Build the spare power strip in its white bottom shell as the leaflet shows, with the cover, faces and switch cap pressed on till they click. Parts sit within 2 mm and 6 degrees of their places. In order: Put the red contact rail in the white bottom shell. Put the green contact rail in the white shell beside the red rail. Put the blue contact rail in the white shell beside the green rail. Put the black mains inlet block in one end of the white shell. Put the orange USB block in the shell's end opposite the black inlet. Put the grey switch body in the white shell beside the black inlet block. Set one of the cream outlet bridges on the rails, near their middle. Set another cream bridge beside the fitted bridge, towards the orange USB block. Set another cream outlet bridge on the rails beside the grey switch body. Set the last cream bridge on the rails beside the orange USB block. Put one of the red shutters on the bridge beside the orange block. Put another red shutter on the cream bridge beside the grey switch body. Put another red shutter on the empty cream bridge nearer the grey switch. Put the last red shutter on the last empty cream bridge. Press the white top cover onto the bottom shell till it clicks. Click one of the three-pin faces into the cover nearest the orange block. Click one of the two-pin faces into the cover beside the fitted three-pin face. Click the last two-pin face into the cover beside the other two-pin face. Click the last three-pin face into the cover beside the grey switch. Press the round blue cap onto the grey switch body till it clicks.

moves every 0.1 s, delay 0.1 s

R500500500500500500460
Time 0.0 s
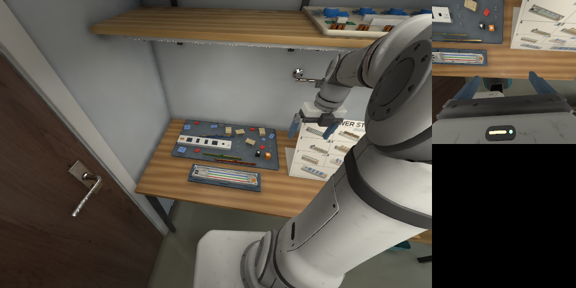C548 R584607358501600500600499497110e547517278

R497502501500500500460
R492506503500501501460
R485512506500502501460
R477517509500502500460
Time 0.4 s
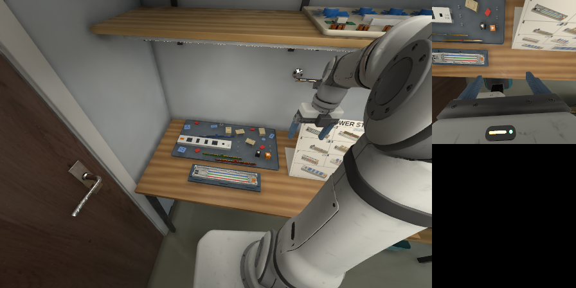C548 R581609359500600500600500495087e547517280

R470523512500502500460
R464528513501502500460
R461530514501503500460
R460530514500503500462
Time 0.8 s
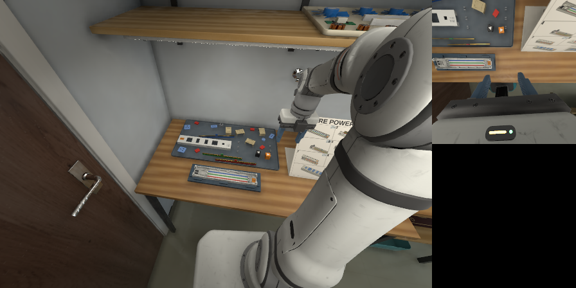C548 R569619364500600500600500493056e547518283

R460531515500503501500
R460531515500503501500
R460531515500503501500
R460531515501503500500
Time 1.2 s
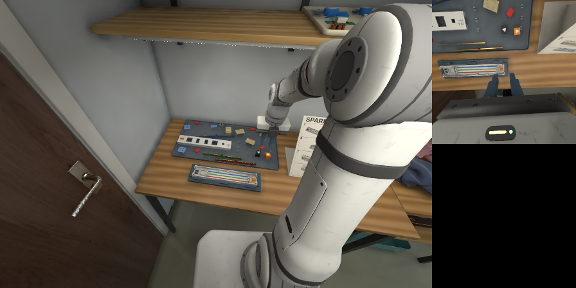C548 R551633371500600500599500488022e545520295

R461531515501503500500
R461530514500503501500
R465530513500503501500
R472529511
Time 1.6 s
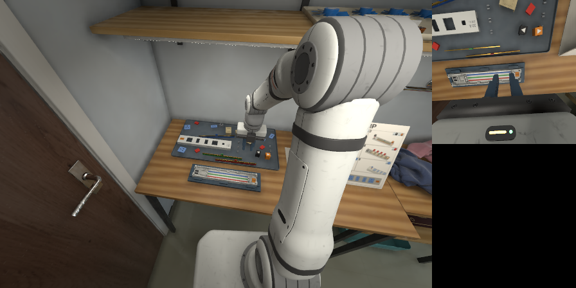C548 R536644376500600500599500484022e541523305

R482524507
R491518503
R497511501
hold
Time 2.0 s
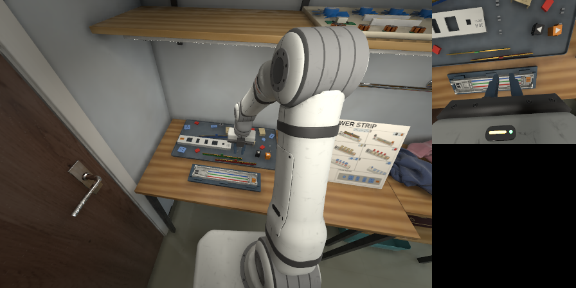C548 R530654378500600500599500483022e537528314

hold
R501500499500501500500
hold
R500501501500500500500
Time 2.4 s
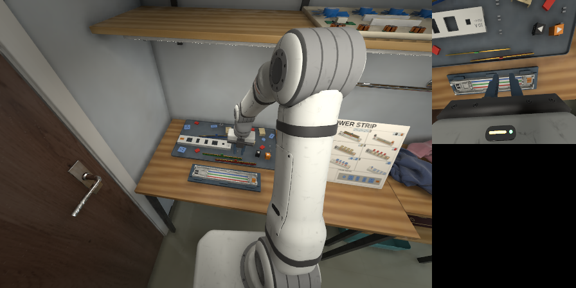C548 R530654378500600500598500482022e537528314

R500504504
R500510507500499500500
R500519510
R499526512501498500500
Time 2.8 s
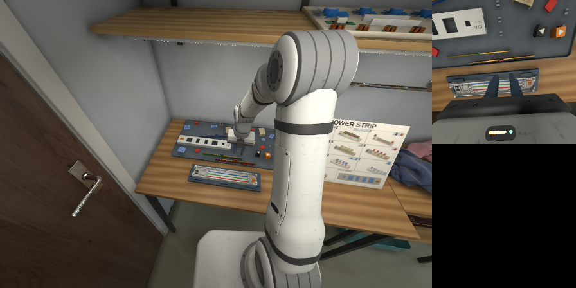C548 R530657380500600500599500483022e537529317

R498530512
R498528509
R499522504
R500515501
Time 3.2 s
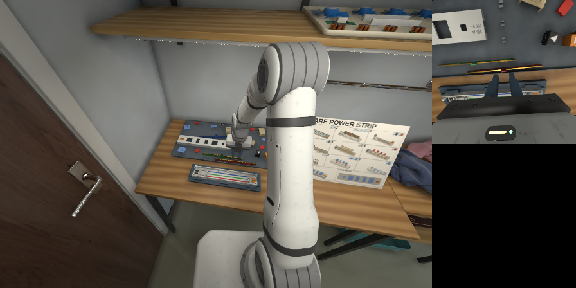C548 R529669385500600501599500485022e536536326

hold
R500502500
hold
hold
R500504500499499500500
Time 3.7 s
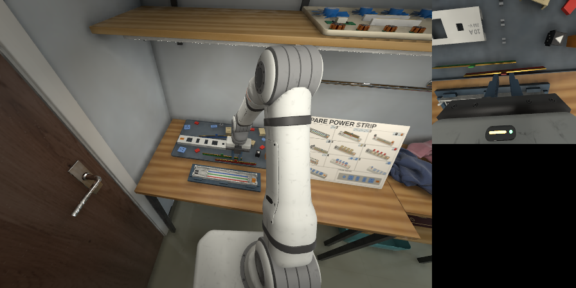C548 R529672385500600501599500485022e535538329

R500509500
R500512501499499499500
R500512501
R500509500
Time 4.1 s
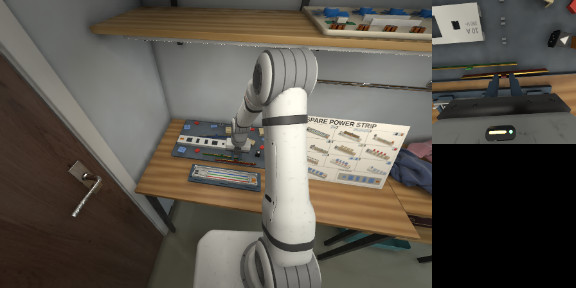C548 R529676385501600500599499486022e535541333

R500507500
hold
hold
hold
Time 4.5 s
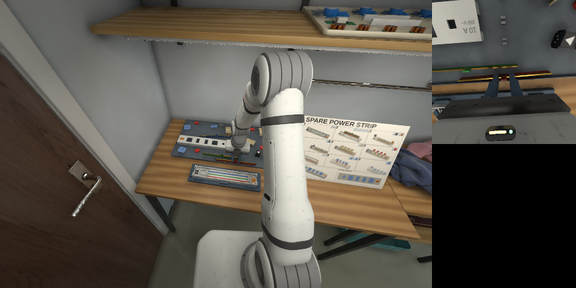C548 R529678385501600500599499486022e535542334

R500499500500500500477
hold
R500500500
hold
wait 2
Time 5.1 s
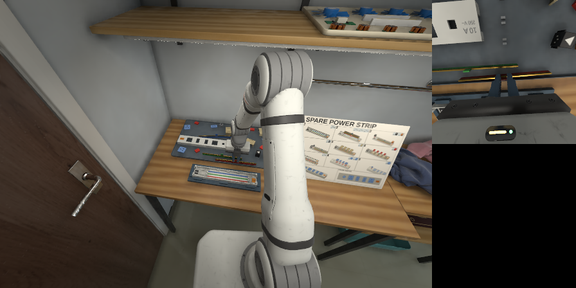C548 R529678385501600500599499486012e535542334

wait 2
R500492499
R500482499
R500469499
R499462498
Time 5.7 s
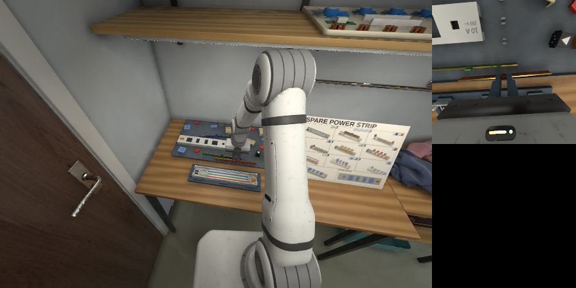C548 R529675385501600500599499486011e535540331

R495461490
R490467479
R484478465500501500500
R479489455
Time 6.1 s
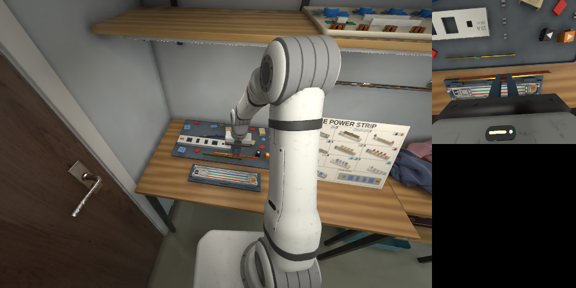C548 R527660381501600500599499486011e535531320

R478501453
R480510458499501501500
R487521471
R493528484
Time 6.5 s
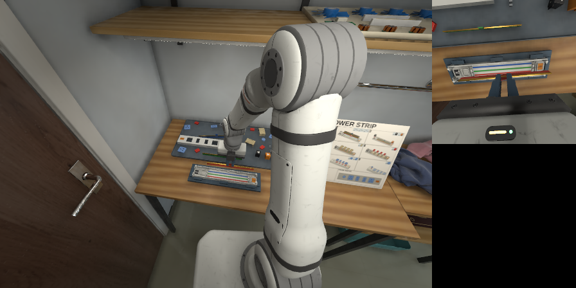C548 R519659363501600500599499485011e532526309

R497527494
R499520499
R500510500
hold
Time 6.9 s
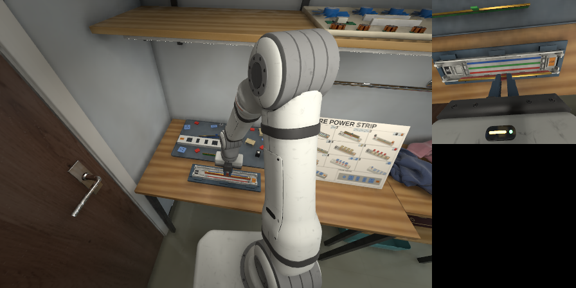C548 R517669359500600499599500484011e529529315

hold
hold
R500502500
R500504500501500501500
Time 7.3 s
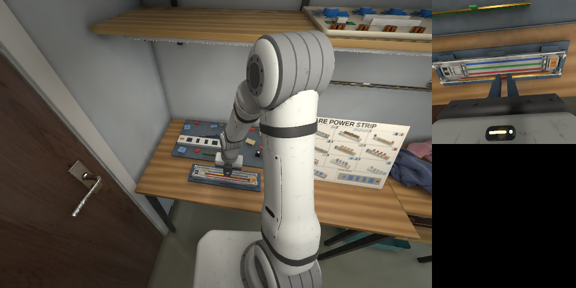C548 R517670359500600500599500484011e529530316

R499505501
R500504500500500501500
R501503500500500501500
R503502499
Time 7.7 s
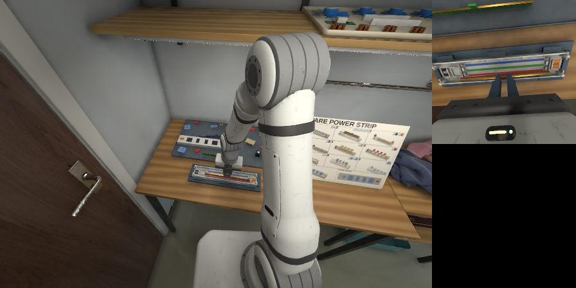C548 R517672359499600500599501484011e529531317

R502502499500500500500
R501502500500500499500
R499503501499500498500
R499504500499500498500
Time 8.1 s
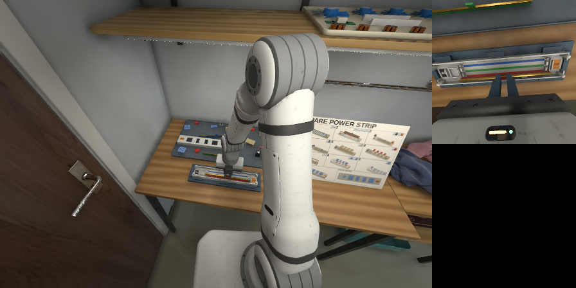C548 R517673359499600500599501484011e529531318

R499504500
R500503500
hold
R500501500
hold
